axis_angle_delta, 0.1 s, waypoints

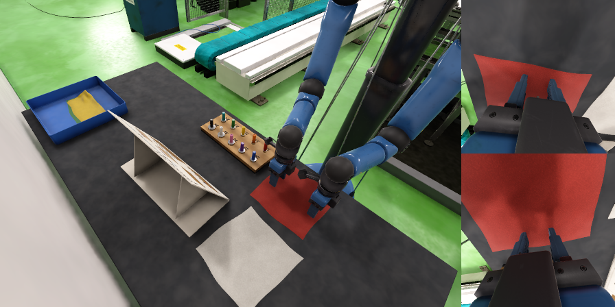R 541 11 28, 1 0 -100, 100 9 1, 43. L 526 182 28, 0 0 -100, 100 9 0, 43. Base. Camera 1040 310 786, -43 -50 -75, -78 62 3

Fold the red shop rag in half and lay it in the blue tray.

right position: 0.0 0.0 0.0; rotation: 0.50 -0.87 0.01 0.3
left position: 0.0 0.0 0.1; rotation: -0.19 -0.98 -0.08 0.5
base: 0.0 0.0 0.0
